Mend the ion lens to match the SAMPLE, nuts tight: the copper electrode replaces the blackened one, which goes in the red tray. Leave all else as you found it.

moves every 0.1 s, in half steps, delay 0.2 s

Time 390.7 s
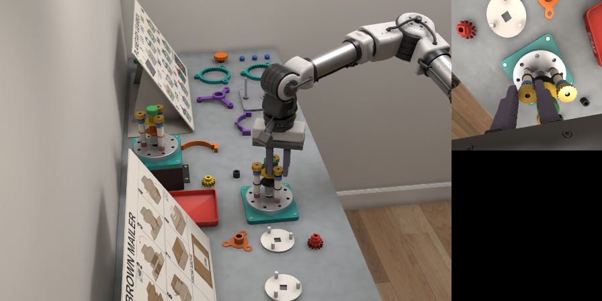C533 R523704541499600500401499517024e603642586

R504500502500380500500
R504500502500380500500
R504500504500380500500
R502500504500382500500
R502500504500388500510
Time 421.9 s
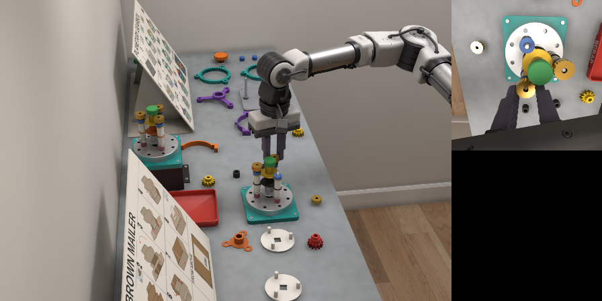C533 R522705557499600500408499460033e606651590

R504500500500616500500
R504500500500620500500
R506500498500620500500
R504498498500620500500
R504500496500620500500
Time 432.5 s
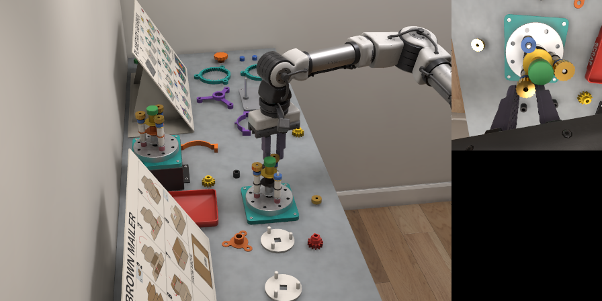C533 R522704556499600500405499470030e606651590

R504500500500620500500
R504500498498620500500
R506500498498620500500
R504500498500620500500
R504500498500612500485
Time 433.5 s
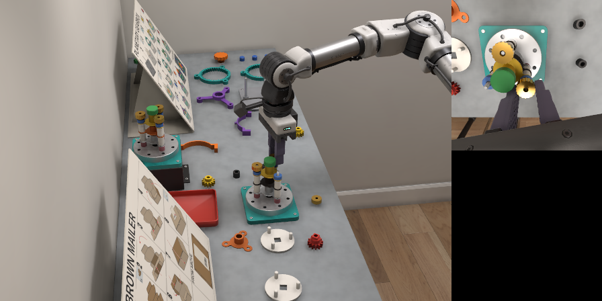C533 R523704556499600500458500591024e608642588

R496500504500382502500
R496500502500382502500
R496500500500380502500
R494500500502380500500
R496500500502388502510
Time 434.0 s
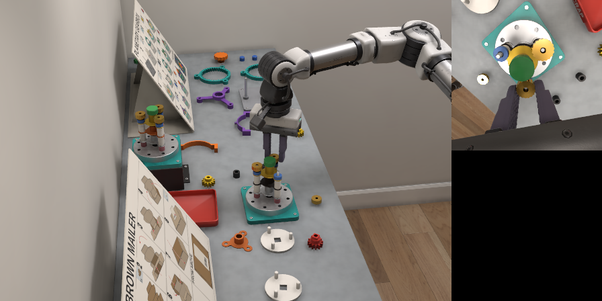C533 R522704557499600499401499512023e607649590

R496500500500426502506
R500500500500476500500
R502500500500540500500
R504500500500588500500
R504500500500614500500
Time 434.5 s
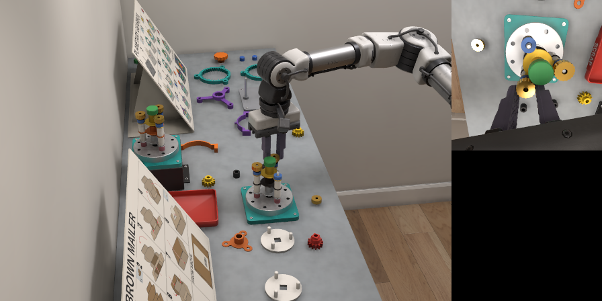C533 R522704556499600500405499470029e607651590

R504500500500620500500
R504500498498620500500
R506500498498620500500
R504500498500620500500
R504500496500614500485
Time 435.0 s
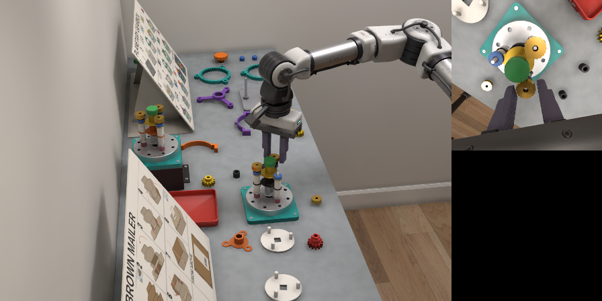C533 R523704556499600500424499565029e608645589

R500500498500574500500
R500500500500522500500
R498500502500458500500
R498500502500410500500
R496500504500386500500
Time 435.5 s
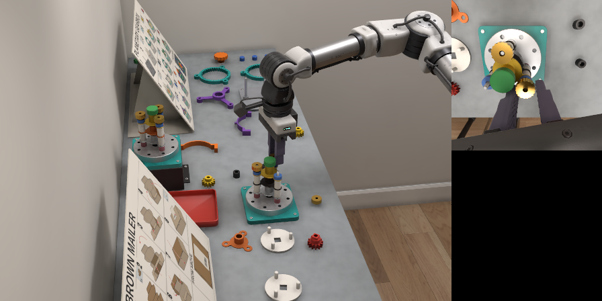C533 R523704556499600500458500591024e608642588

R496500504500382500500
R496500502500382500500
R496500502500380500500
R496500500500380502500
R496500500500388502510
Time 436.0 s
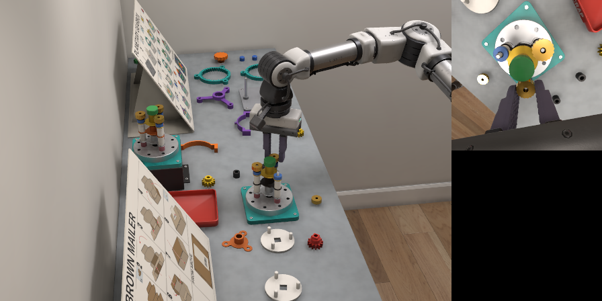C533 R522704557499600500401499512023e607649589

R496500500500426500506
R498500500500468500500
hold
hold
hold
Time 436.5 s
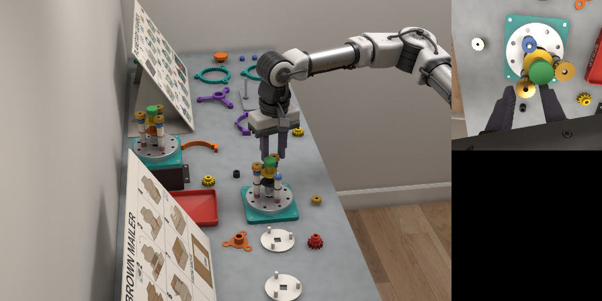C533 R521704557499600500409499459029e606652590

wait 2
R502500500500546500500
R504498500500592500500
R506498500500618500500
R506500498500620500500
R504500498500620500500
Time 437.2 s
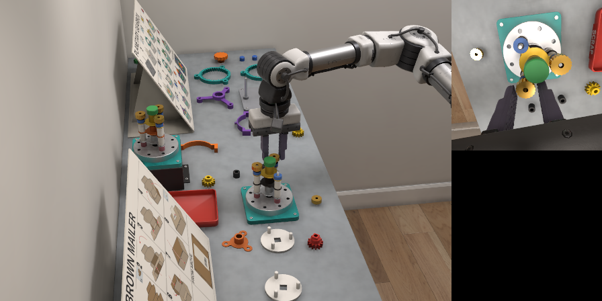C533 R522704557499600500400499498029e607649589

R504500498500620500500
R504500498500620500500
R504500496500612500485
R502500498500574500500
R500500498500522500500
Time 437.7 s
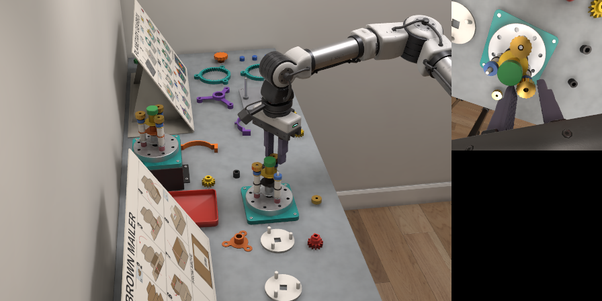C533 R523704556499600500448499586029e608642588

R498500502500458500500
R498500502500410500500
R496500502500386500500
R496500502500382500500
R496500500500380500500
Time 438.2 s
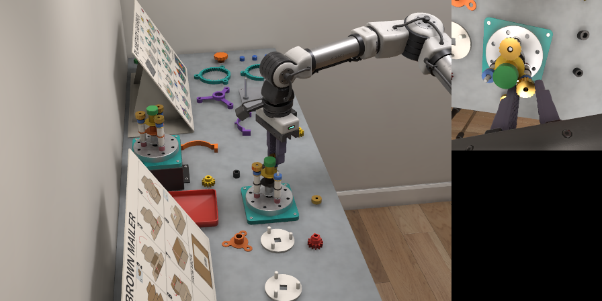C533 R523704556499600500434499575024e608645589

R496500500500380500500
R496500498500380500500
R496500498500388500510
R498500498500426500506
R500500498500476500500
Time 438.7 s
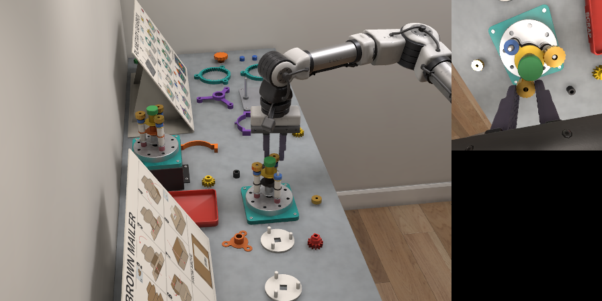C533 R522704557499600500402499482024e607651590

R502500498500540500500
R504500500500588500500
R504500502500614500500
R504500500500620500500
R504500498500620500500
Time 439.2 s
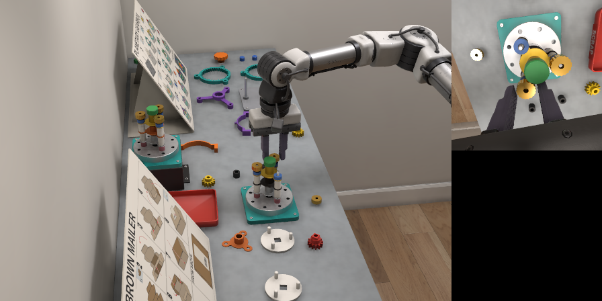C533 R522704556499600500400499498030e607649589

R506500498498620500500
R504498498500620500500
R502500496500614500485
R500500498500574500500
R500500500500522500500
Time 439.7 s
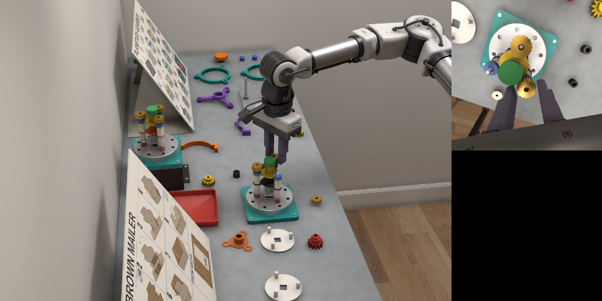C533 R523704556499600500448499586030e608642588

R500500502500458500500
R498500502500410500500
R498500504500386500500
R496500502500382500500
R496500502500380500500
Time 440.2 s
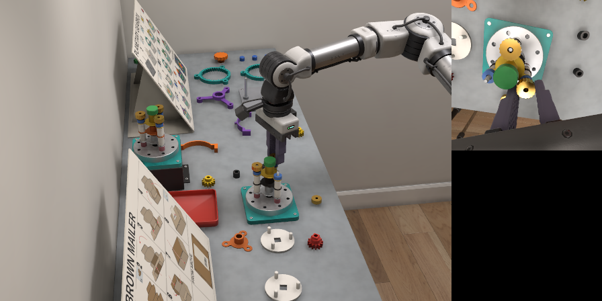C533 R523704556499600500434499575024e608645589

R496500500500380500500
R496500500500380500500
R496500498500388500510
R498500500500426500505
R500500500500476500500
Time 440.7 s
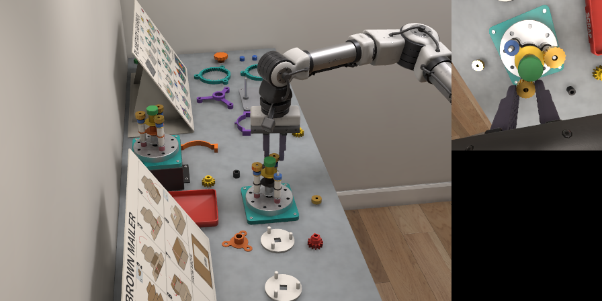C533 R522704556499600500402499481024e606651590

R502500500500540500500
R504500500500590500500
R504500500500616500500
R504500500500620500500
R504500498500620500500
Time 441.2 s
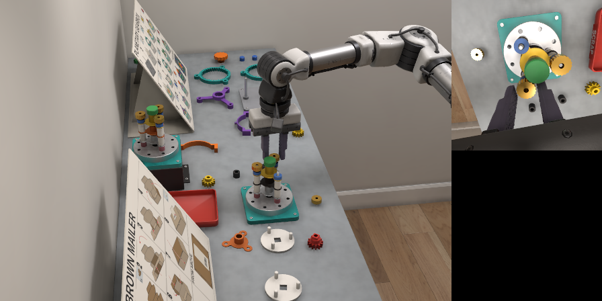C533 R522704556499600500400499499029e607649589

R504500498500620500500
R504498498500620502500
R504500496500612502486
R502500498500572500500
R500500500498522500500
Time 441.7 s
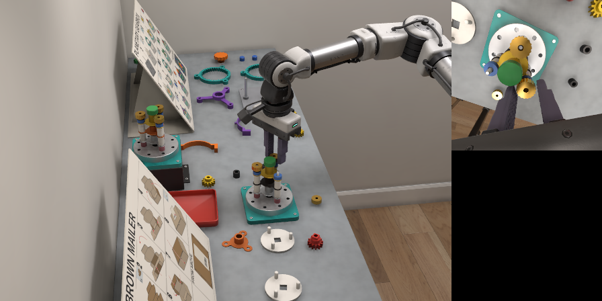C533 R523704556499600500448499586029e608642588

R498500502500458500500
R498500504500412500500
R498500502500386500500
R496500502500380500500
R496500502502380500500
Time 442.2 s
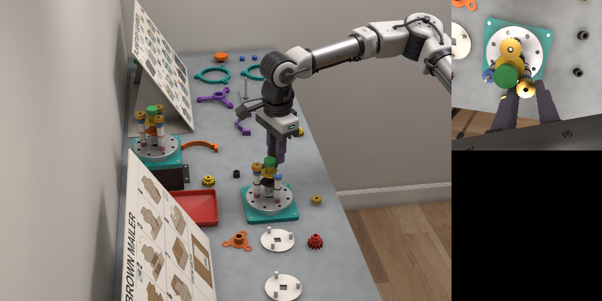C533 R523704556499600500434499575024e608645589

R496500500502380500500
R496500500500380500500
R496500498500388500510
R498500498500426500505
R500500498500476500500
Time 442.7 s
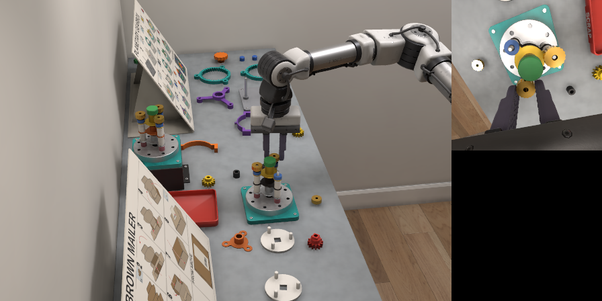C533 R522704557499600500402499481024e607651590

R502500500500540500500
R504500502500590500500
R504500502500616500500
R504500500500620500500
R504500498498620500500
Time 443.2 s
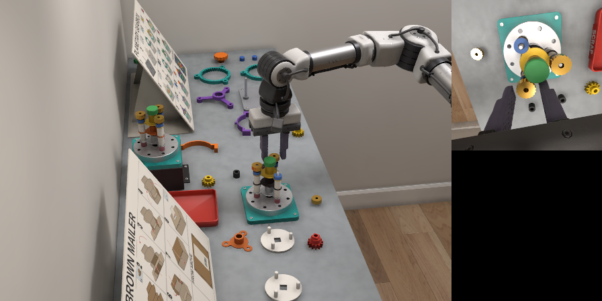C533 R522704556499600500400499499034e607649589

R504500496498620500500
R504500496500620500500
R504500496500612500486
R502500498500572500500
R502500500500522500500
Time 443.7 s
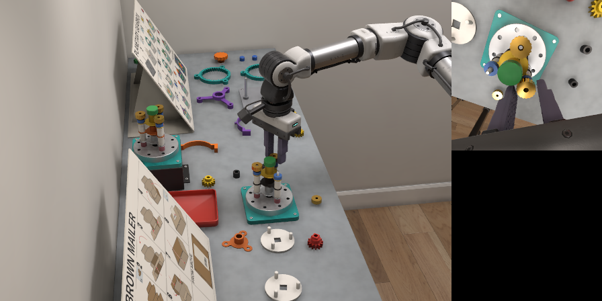C533 R523704556499600500448499586024e608642588

R500500502500458500500
R498500502500410500500
R498500502500386500500
R498500502500382500500
R496500502500380500500
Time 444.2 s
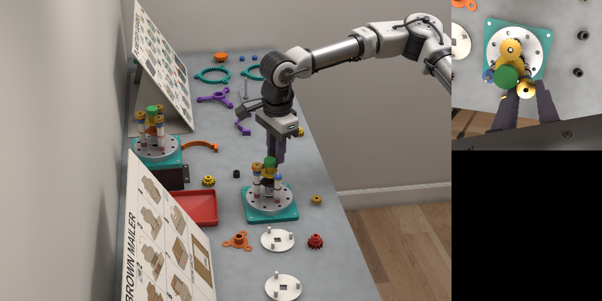C533 R523704556499600500434499575023e608645589

R496500502500380500500
R496500500500380500500
R496498500500388500500
R496496500500426500500
R498496500
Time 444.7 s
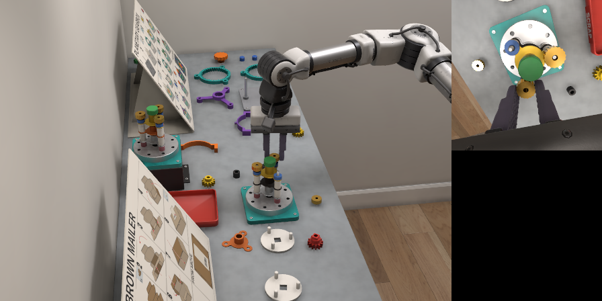C533 R522704556499600500402499481023e607651590

R500496500500494500500
hold
hold
hold
R500486500
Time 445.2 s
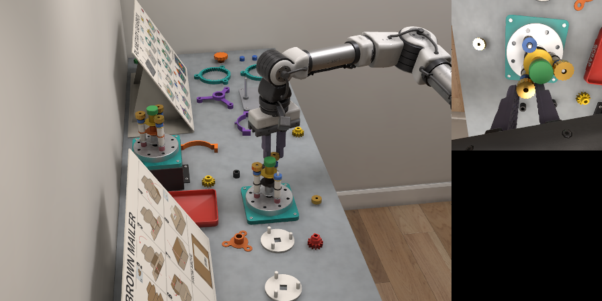C533 R521703556499600500409499459023e606651590

R500472498
R502456498
R504454494
R511462480500502500500
R521474461
R536488437500504500500
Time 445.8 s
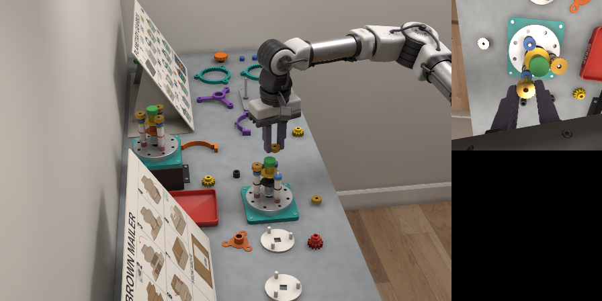C533 R522695556499600500409499459023e606647589

R545496418500506500500
R551504408500506500500
R551512408500506500500
R541532423
R532556441500504498500
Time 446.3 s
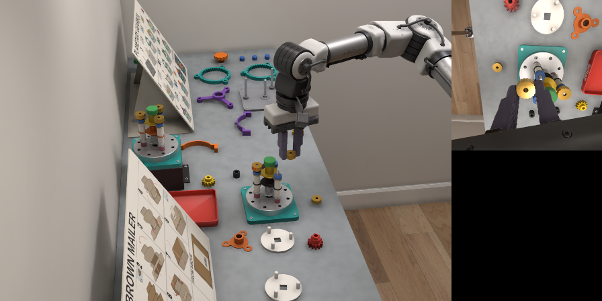C533 R532693537498600500407499463023e607643588

R517584465
R508602486
R502608496
R502604500
R502590500
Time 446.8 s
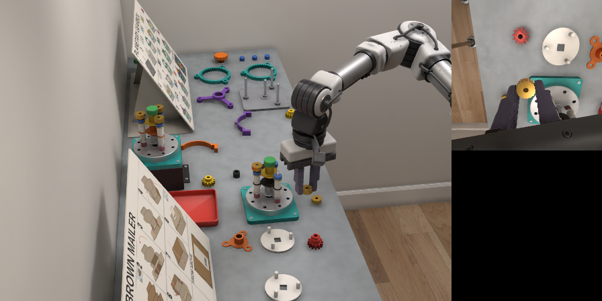C533 R538712527499600500406500466023e604651589

R500570500
R500544500
R500526500
R500516502
R500514500
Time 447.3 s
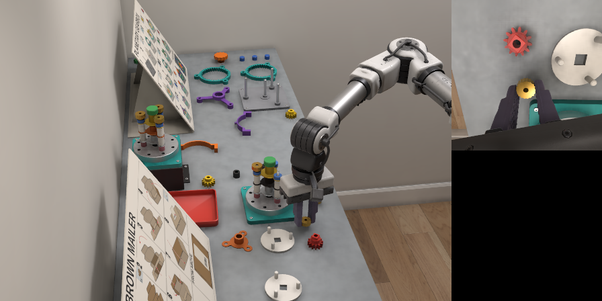C533 R538730527499600500406499465023e602659590

hold
R498504500
hold
hold
R498504500500500502511
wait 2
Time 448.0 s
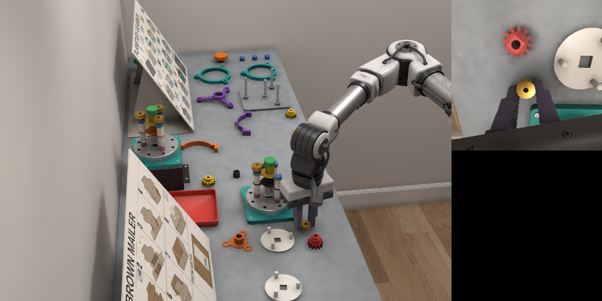C533 R538732527499600500406499465023e602660590

hold
hold
hold
R502492500
R502480500
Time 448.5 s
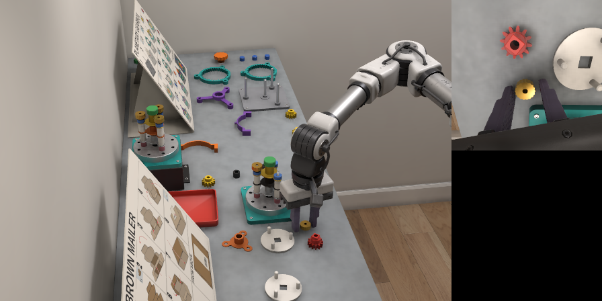C533 R538732527498600500406498465034e602660590

R500460500
R498442500
R500420500
R500402500
R500392500500502500500
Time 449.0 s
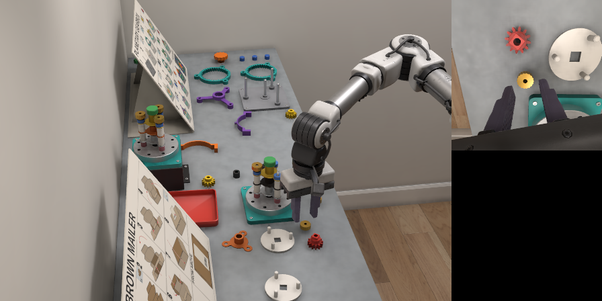C533 R538721527498600500406498465034e604654589

R498390500500504498500
R492402504500510498500
R486424508500518500500
R480452515500528500500
R477476519500534500500
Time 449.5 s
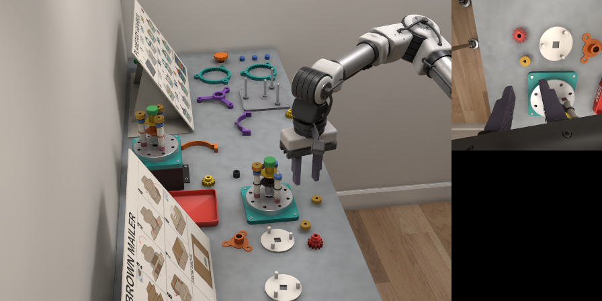C533 R537696528498600500404499472034e606642587

R473492521498538500500
R473500521500540500500
R473500521500540500500
R473500519500540500500
R471500521500540500500
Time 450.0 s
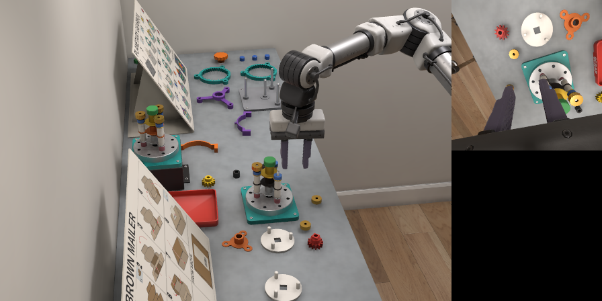C533 R530693533499600500400499504034e604638585

R471500521500540500500
R473500521500540502500
R473500521500540502500
R473500521500540500500e488500494
R471500521500540500500e482516499
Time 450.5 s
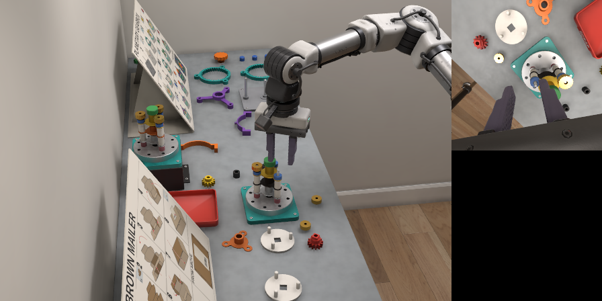C533 R523693538499600500408499539034e602636584

R473500521500540500500e482522501
R473500521500540500500e484514499
R473500519500540500500
R473500521500540500500
R475504519500536502500
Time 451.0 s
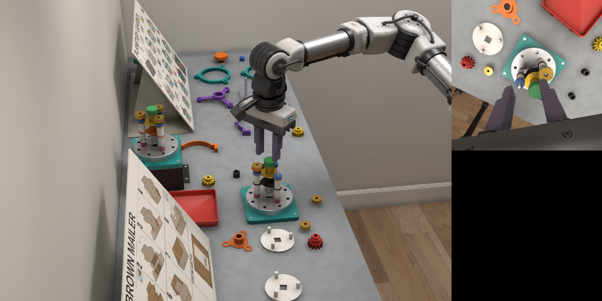C533 R516693543499600500427500569034e598639583

R477508517500532502500
R482520513500526500500
R488538510502518500500
R494548506
R498542500500502500500
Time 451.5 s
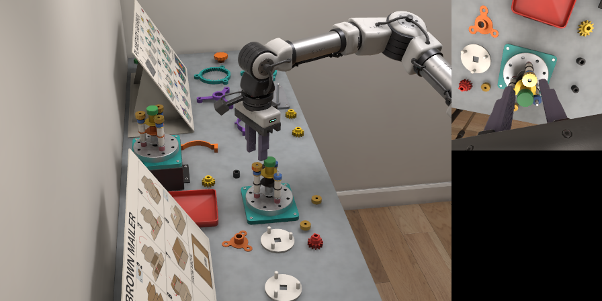C533 R511697547499600500447499585034e595640582

R500530498
R500524500
R500518500
R500510500
hold
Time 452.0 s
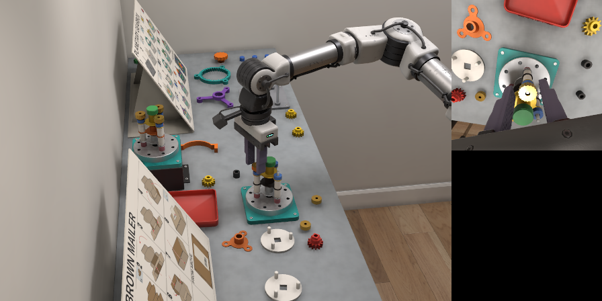C533 R511705547499600500448499585034e594643583

hold
hold
R498500502500536500495
R498500502500572500500
R498500504500590500500
R500500504500590500500
